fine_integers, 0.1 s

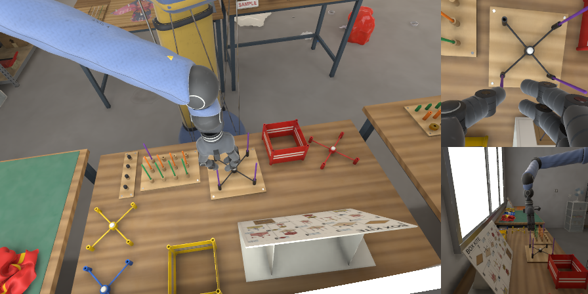R 723 -306 194, -4 11 -99, 42 90 9, 18, tips 0 -24 179, 15 17 178, -15 17 178. Base. Camera 1109 -499 869, -53 27 -80, 53 85 -7
72325,-30642,19392,-6572,-30074,-1582,1842,0,-2374,17895,1517,1736,17786,-1517,1700,17777,0,0,0

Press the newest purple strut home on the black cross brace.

71430,-31253,21302,-6583,-30072,-1658,1770,0,-2174,17795,1517,1774,17783,-1517,1683,17793,-2,0,0
